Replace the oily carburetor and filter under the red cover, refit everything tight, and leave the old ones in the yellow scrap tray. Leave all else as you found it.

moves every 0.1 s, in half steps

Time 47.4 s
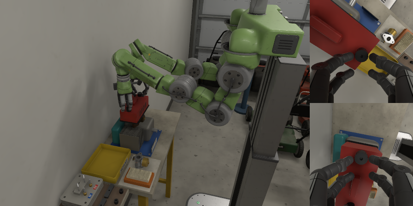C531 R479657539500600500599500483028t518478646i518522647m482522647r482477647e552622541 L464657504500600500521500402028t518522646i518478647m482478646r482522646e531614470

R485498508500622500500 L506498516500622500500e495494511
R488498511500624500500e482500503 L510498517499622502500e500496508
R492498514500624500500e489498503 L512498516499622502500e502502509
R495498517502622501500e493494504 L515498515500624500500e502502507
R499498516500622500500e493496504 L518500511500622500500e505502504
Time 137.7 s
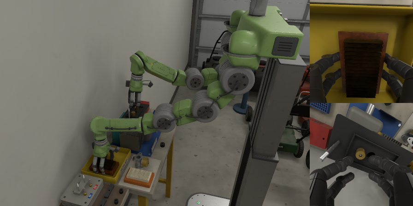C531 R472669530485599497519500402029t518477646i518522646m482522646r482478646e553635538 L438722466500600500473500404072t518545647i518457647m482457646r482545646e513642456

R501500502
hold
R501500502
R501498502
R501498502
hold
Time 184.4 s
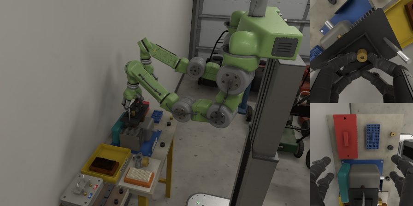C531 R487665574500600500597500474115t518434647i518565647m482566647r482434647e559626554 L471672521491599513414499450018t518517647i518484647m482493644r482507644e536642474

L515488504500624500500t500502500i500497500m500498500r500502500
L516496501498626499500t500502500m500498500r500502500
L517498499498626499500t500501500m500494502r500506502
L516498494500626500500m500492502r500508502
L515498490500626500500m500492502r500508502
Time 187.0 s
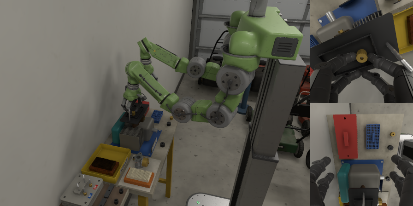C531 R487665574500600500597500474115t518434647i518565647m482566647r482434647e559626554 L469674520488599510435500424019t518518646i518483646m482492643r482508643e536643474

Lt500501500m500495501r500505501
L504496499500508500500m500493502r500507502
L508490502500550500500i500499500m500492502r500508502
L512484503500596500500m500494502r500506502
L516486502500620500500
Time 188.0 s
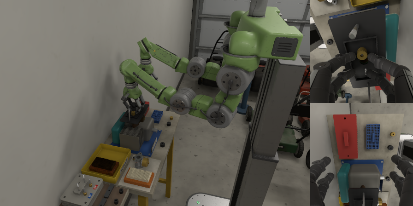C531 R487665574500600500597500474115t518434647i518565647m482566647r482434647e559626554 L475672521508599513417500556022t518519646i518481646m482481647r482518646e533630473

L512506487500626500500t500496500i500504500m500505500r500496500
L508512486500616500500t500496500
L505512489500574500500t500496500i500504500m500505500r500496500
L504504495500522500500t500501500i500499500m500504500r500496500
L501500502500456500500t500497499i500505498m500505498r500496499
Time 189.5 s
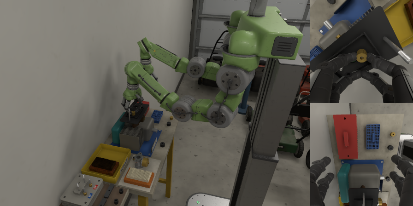C531 R487665575500600500597500474115t518434647i518565647m482566647r482434647e559625554 L470674520489599511425499434013t518515646i518486646m482495643r482506643e536642474

L501498496500478500500t500501500i500499500m500499500r500501500
L508490500500544500500t500501500m500499500r500501500
L513484504500594500500t500502500i500498500m500498500r500501500
L517486505500620500500t500502500i500498500m500498500r500502500
L518492503500626500500t500502500i500498500m500498500
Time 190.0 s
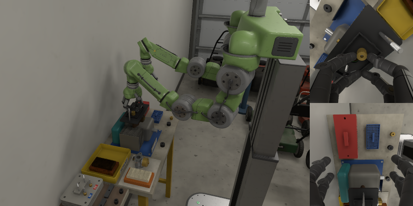C531 R487665574500600500597500474115t518434647i518565647m482566647r482434647e559625554 L471672521495599515405499470019t518518647i518483646m482493643r482509644e535638473

L517498499498626499500i500499500
L516498496498626499500m500494501r500505501
L517498492500626500500i500499500m500492502r500507502
L516498488500626500500t500497500i500502500m500497503r500503503
L513508485500626500500t500495500i500504500r500500502
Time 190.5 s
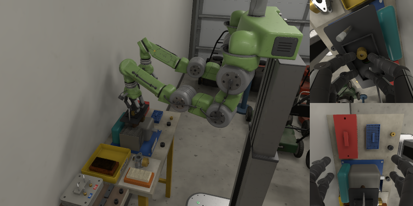C531 R487665575500600500597500474115t518434647i518565647m482566647r482434647e559625554 L476672520511599510432500573021t518518647i518482646m482486645r482515646e533627474

L508514486500616500500t500495500
L507512490500576500500t500499500i500504500m500503500r500497500
L504504495500522500500t500493497i500509497m500508497r500492497
L501500504500456500500t500486494i500519492m500517492r500483492
L497500510502404501500
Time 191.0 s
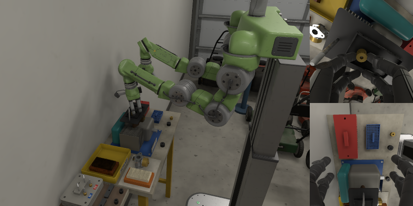C531 R487665575500600500597500474115t518434647i518565647m482566647r482434647e559625554 L476674519514599504468500595015t518515647i518484647m482494644r482507644e532623475

L493500510502380501500t501489495i500516493m500508496r500492496
L491498508500374500500t501488495i500518492m500510495r500490495
L488498505500374500500t500486494i500520491m500512494r500488494
L487498502500374500500t500484493i500522490m500514493r500485493
L488498499502374501500t500482492i500524488m500517491r500483491
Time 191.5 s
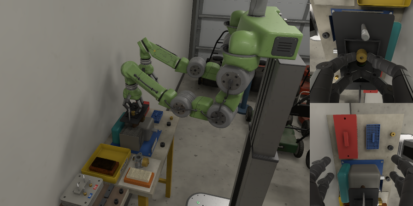C531 R487665575500600500597500474115t518434647i518565647m482566647r482434647e559625554 L473674521502599515401500515014t518515646i518485646m482495643r482506643e534636473

L487498494502374501500e509526498
L488498490500376500500
L491498489500382500500t500486494i500518492m500513494r500487494
L496498493500424500500t500495498i500507498m500504498r500496498
L501498496500476500500t500501500i500499500m500499500r500501500
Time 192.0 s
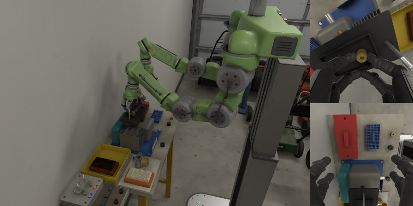C531 R487665575500600500597500474115t518434647i518565647m482566647r482434647e559625554 L469674520488599511430499428014t518515646i518486646m482495644r482506643e536642474

L508490500500544500500t500501500i500499500m500499500r500501500
L513484504500596500500t500502500i500498500m500498500r500501500
L515486504500620500500t500502500i500498500m500498500r500502500
L518494503498624499500t500503500i500497500m500498500r500503500
L519498499498626499500t500501500i500499500m500494501r500507501
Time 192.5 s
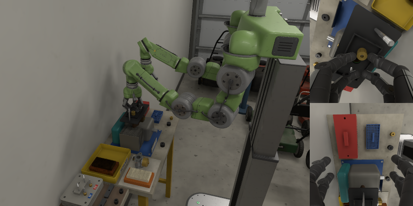C531 R487665574500600500597500474115t518434647i518565647m482566647r482434647e559625554 L472672521496599515402500481020t518518647i518483646m482492644r482508644e535636473

L518498497500626500500i500499500m500492502r500508502
L515498492500626500500m500492502r500507502
L514498487500626500500t500497500i500502500m500499502r500501502
L513506485500624500500t500494500i500504500m500502501r500498501
L510514486500616500500m500504501r500496501
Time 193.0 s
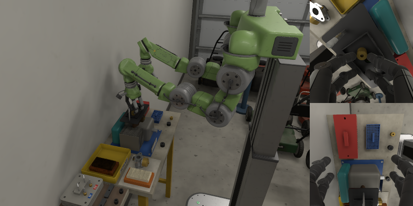C531 R487665575500600500597500474115t518434647i518565647m482566647r482434647e559625554 L476672520512599509440500580020t518518647i518482646m482484646r482516646e533624474

L507512490500576500500t500499500i500504500m500504500r500496500
L504504495500524500500t500495498i500505498m500505498r500495498
L499500502500456500500t500488495i500515494m500514494r500487494
L495500509502404501500t500485494i500519492m500516492r500484492
L493498510502380501500t501488495i500516494m500510495r500490495
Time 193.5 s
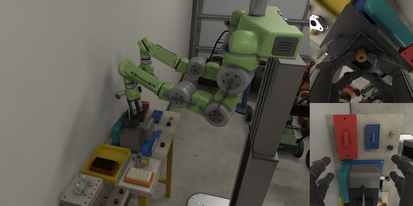C531 R487665575500600500597500474115t518434647i518565647m482566647r482434647e559625554 L476674519514599506460500591015t518515647i518485646m482494644r482507644e533625474

L491498508500374500500t501487494i500518492m500510495r500490495
L488498505500374500500t501485493i500520491m500512494r500488494
L487498502500374500500t500483492i500522489m500514492r500485492
L488498499500374500500t500481491i500524488m500517491r500483491
L487498494500374500500e509526498
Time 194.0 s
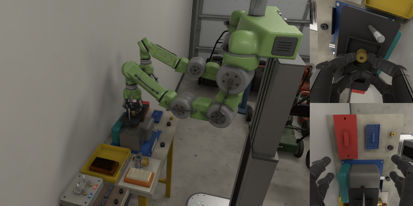C531 R487665575500600500597500474115t518434647i518565647m482566647r482434647e559625554 L472674522499599515400500493013t518515647i518486646m482495643r482506643e535638473

L490498491502376501500m500516491
L493498490500384500500t501486494i500518492m500512494r500488494
L496498493500424500500t500495498i500506498m500504498r500496498
L501498496500468500500t500501500i500499500m500499500r500501500
Lt500501500i500499500m500499500r500501500
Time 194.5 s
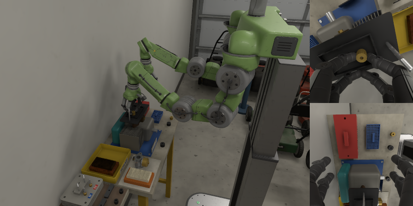C531 R487665574500600500597500474115t518434647i518565647m482566647r482434647e559625554 L469674520488599510435500424016t518516647i518484646m482494644r482507644e536642474

Lt500502500i500499500m500499500r500501500
Lt500502500i500498500m500498500r500502500
Lt500503500i500497500m500497500r500503500
Lt500502500i500498500m500497500r500503500
Lt500500499m500493501r500507501
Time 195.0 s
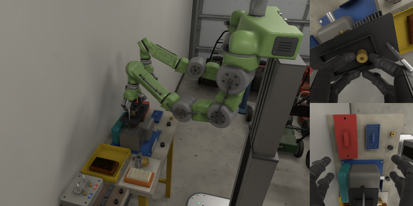C531 R487665574500600500597500474115t518434647i518565647m482566647r482434647e559625554 L469674520488599510434500424022t518519647i518482646m482491644r482509644e536642474

L504494499500526500500m500492502r500507502
L510486503500574500500t501500500m500493502r500507502
L513484504500610500500m500495502
L516490502500624500500r500503501
L516496501500626500500
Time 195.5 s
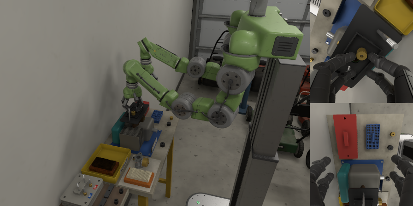C531 R487665574500600500597500474115t518434647i518565647m482566647r482434647e559625554 L472671521497599515402500481022t519520647i518481646m482482646r482518646e535637473

L518498497500626500500m500499500
L516498494500624500500i500499501
L515498490500624500500
L514502487499626502500t500495500i500504500m500505500r500496500
L513512485499626502500i500505500
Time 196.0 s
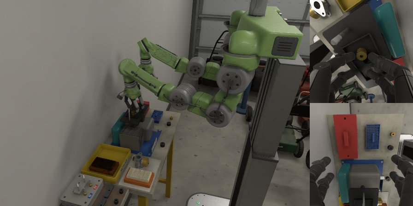C531 R487665575500600500597500474115t518434647i518565647m482566647r482434647e559625554 L476672520512599509440500580022t519519647i518481647m482482646r482518646e533625474

L508512488500598500500t500495500i500505500r500496500
L504508493500550500500t500500499i500499500m500505500r500496500
L500500500500490500500i500499499r500496500
L498500506500428500500t500495498i500508497m500505498r500495498
L495498509502390501500t500487496i500518493m500513493r500487494
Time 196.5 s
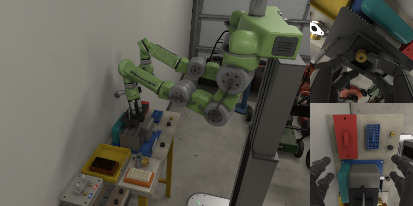C531 R487665575500600500597500474115t518434647i518565647m482566647r482434647e559625554 L476673519514599506459500591017t519516646i518483646m482489646r482512646e532624474

L493500509502378501500t500482492i500526488m500521488r500479489
L491500508500376500500t500481492i500526488m500519490r500482490
L488498505500374500500i500526488m500516492r500484492
L491498502500402500500e507526496
L498498499502450501500
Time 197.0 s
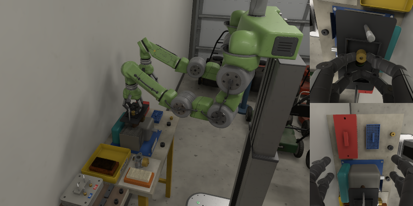C531 R487665575500600500597500474115t518434647i518565647m482566647r482434647e559625554 L473674521501599515401500511013t519514646i518485646m482495643r482506643e535635473

hold
L502500499500498500500
hold
hold
L502496499
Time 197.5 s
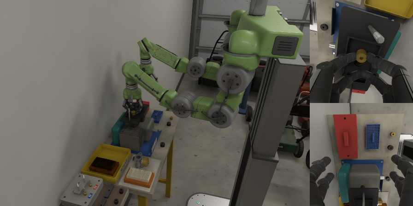C531 R487665574500600500597500474115t518434647i518565647m482566647r482434647e559625554 L473674521500599515400499505013t519514646i518486646m482495643r482506643e535635473

L502492499
L502486499
L503484497
L503486497
L502486499
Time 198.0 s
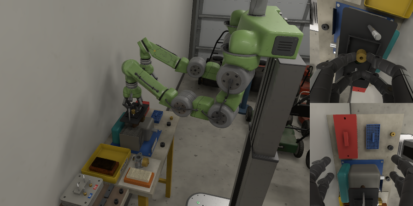C531 R487665574500600500597500474115t518434647i518565647m482566647r482434647e559625554 L473671521500599516400499505013t519514646i518485646m482495643r482506643e535634473

L502488499
hold
hold
L502498499
hold
L505496497500502500500
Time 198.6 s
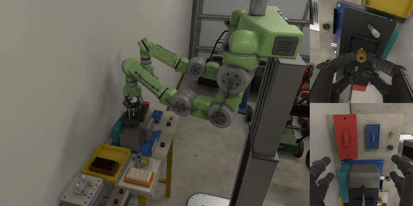C531 R487665574500600500597500474115t518434647i518565647m482566647r482434647e559625554 L473670521500599515400500505013t519514646i518485646m482495643r482506643e535633473

L513490489500510500500
R502496494 L526488481500522500500
R498490479 L547494468500538500500
R492486456 L563506456500552500500
R484494427 L571516450500560500500
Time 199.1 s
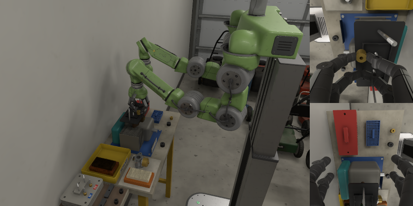C531 R486664569500600500597500474115t518434647i518565647m482566647r482434647e558625553 L483669515504599515406499535013t519514646i518485646m482495643r482506643e541632468

R478506402e485498465 L571526448498560499500e529502479
R475514391e482500460 L571544450499560498500e554520465
R473516390e490500476 L568562453501556498500e556532464
R473518392500502500500e474514459 L560580459500550500500e531520480
R473514392 L549588466498542499500
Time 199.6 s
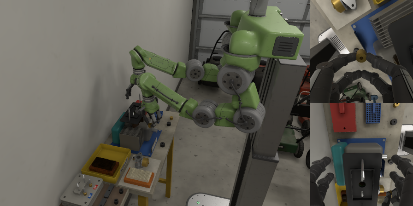C531 R479668541501600500596500473115t518434647i518565647m482566647r482434647e554625543 L499684503512599510434500575013t519514646i518485646m482495643r482506643e556638459

R474514395 L546594471500538500500
R479514407 L544596471500536500500
R485520435 L544596471500536500500
R494522463 L541590472500534500500
R499514487498500501500 L533572480500530500500
